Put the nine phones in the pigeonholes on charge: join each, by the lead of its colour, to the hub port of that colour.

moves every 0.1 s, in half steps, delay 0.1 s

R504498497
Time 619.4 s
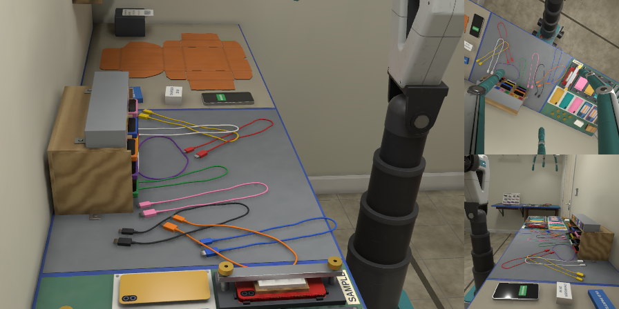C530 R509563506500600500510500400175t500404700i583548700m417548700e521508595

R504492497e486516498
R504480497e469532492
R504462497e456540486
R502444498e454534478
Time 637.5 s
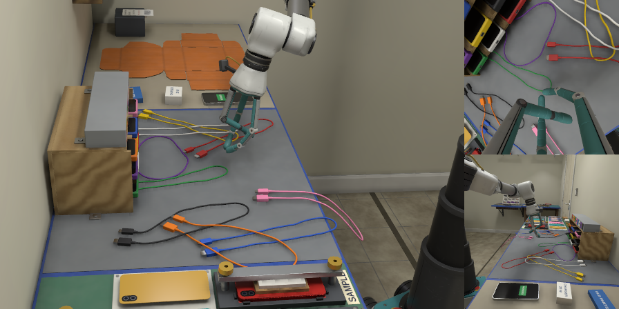C530 R505668548473596490590528534034t500554654i508505699m492504699e556587641

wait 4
R502496500
hold
hold
hold
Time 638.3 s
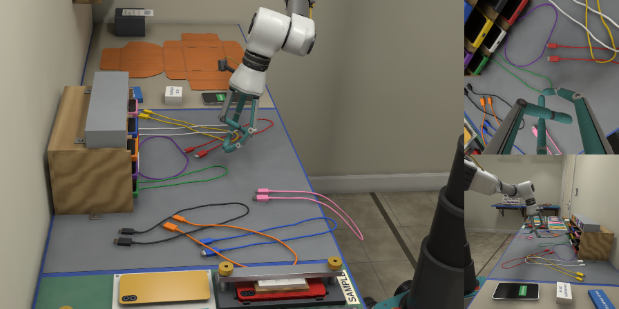C530 R505668548473596490589529534034t500554654i508505699m492504699e556587641

R495508497
R491518495
R484532490
R480542489
R478546491
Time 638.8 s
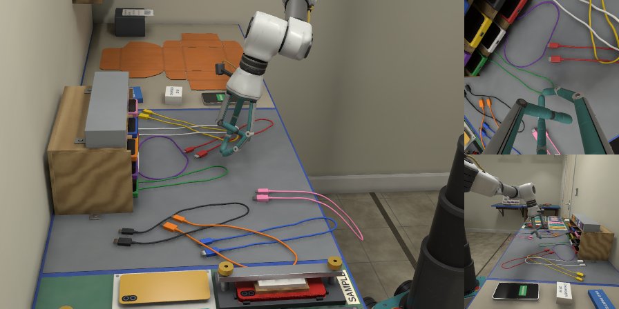C530 R503671548473596490589529534034t500554654i508505699m492504699e556588640

R480546491
R487544494
R493538497
R500532498
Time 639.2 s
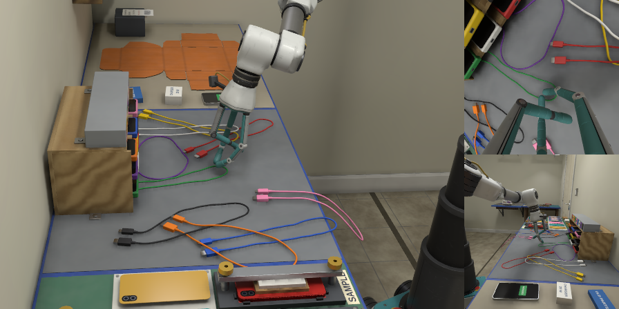C530 R499678547473596490589529534034t500554654i508505699m492504699e556591636

R504524499
R514514500500504502500
R527506502500510502500
R544500500500522502500
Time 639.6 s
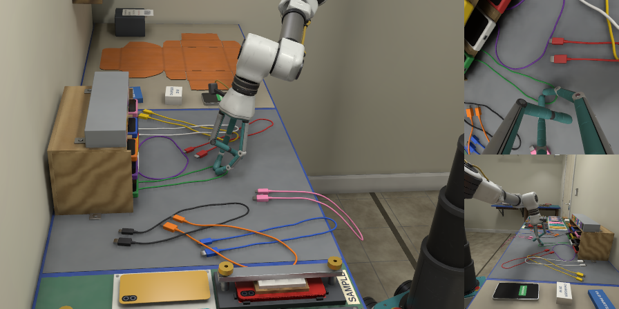C530 R500682547473596490590529534034t500554654i508504699m492504699e556593635

R560498495500536500500
R569498490500546500500i499501501m500501501
R578498482500550500500
R588498477499552496500i499502501
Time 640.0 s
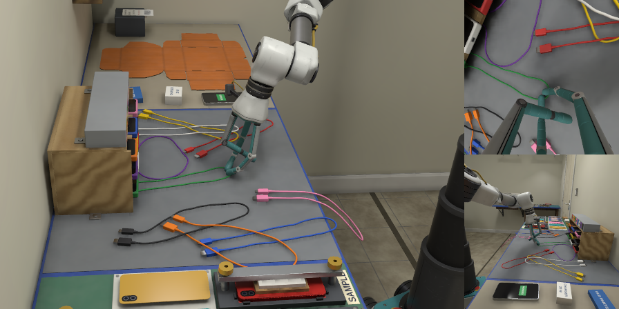C530 R508682546471596495594529518033t500554654i507503700m493504699e558595635

R599500473501548494500i500503500m499502500
R608498476500536488500i501505500
R613498483502520484500i502505500m498503500e521530491
R616498493501500480500i503505501m498504501
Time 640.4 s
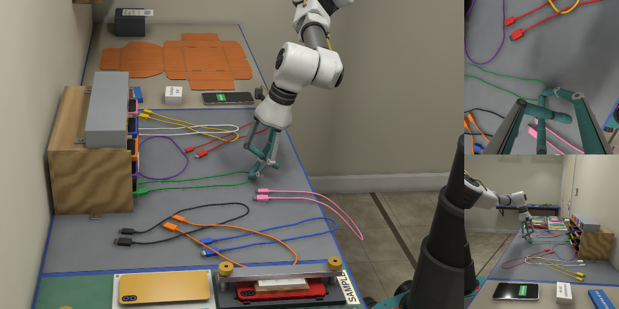C530 R522682543474597501596526495033t500554654i506505699m493504699e560602631

R616498503501486478500i504503501
R617498509501480478500i505501502m499502501
R615500513500480476500i504498502m499501501
R611500514500484476500i503497502m499500501
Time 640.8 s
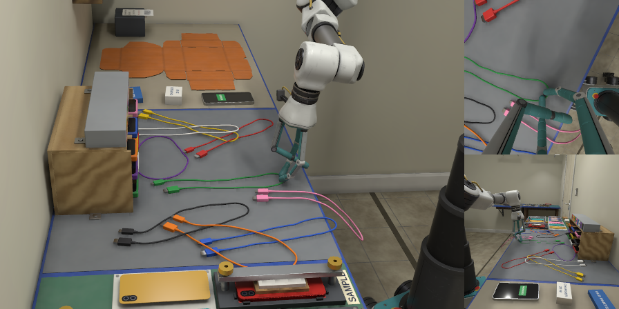C530 R542682543486599500599514501035t500554654i509504700m493505699e564604633

R603504511500488476500i501498501m499499501
R593514511500492476500i499502501m499499501
R584528510502494475500i498506500
R591538511502494473500i498511501m499504501
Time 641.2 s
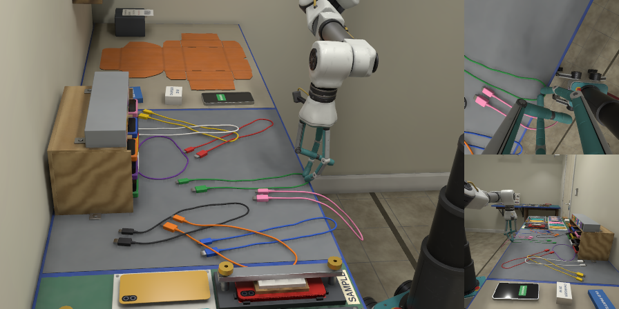C530 R555682544496600499600504506032t500554654i507498699m493499699e565604635

R601546512504494471500i501518502m497514503
R611548516504496473500i502508501m491526507
R609534510503496479500i502497500m498506501
R613530512501498482500i501492500m501496499
